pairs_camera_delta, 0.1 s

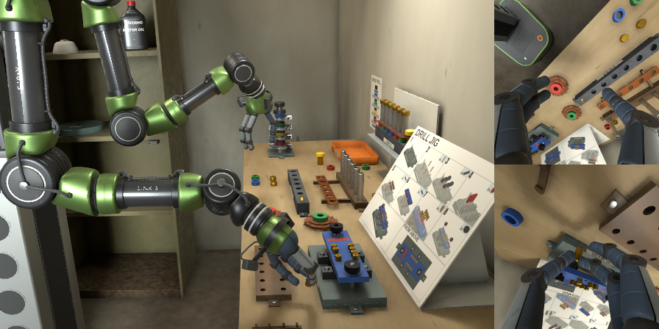R 115 220 889, 55 76 36, -57 2 82, 11, tips 0 -11 146, 12 27 147, -12 8 145. L 41 -70 1374, 5 96 29, 75 -22 63, 78, tips 0 48 146, 12 -47 147, -12 -47 147. Base. Camera 531, -4 -96 -29

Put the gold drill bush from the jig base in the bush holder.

R: position x=-29 y=-7 z=+2 rotation rx=-4.4 ry=-5.5 rz=+20.7 grip=-11 thumb thumb_x=+0 thumb_y=+3 thumb_z=-1 index index_x=+0 index_y=+0 index_z=+0 middle middle_x=+0 middle_y=-5 middle_z=-2 | L: position x=+0 y=+0 z=+0 grip=+1 thumb thumb_x=+0 thumb_y=+0 thumb_z=+0 middle middle_x=+0 middle_y=+0 middle_z=+0 | base forward=+0 left=+0 turn_left=+0.0
